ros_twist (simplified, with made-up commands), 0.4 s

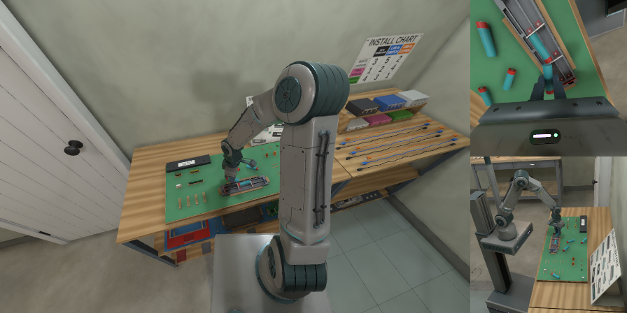R 426 152 80, 0 1 -100, -97 23 0, 17. Base. Camera 1 149 720, 66 -1 -75, -2 -100 0

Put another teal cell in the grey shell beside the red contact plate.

twist: {linear: {x: -0.041, y: 0.019, z: -0.024}, angular: {x: -0.02, y: -0.01, z: 1.05}}
gripper: {position: 0.000}
cmd_vel: {linear: {x: 0.000, y: 0.000}, angular: {z: 0.000}}
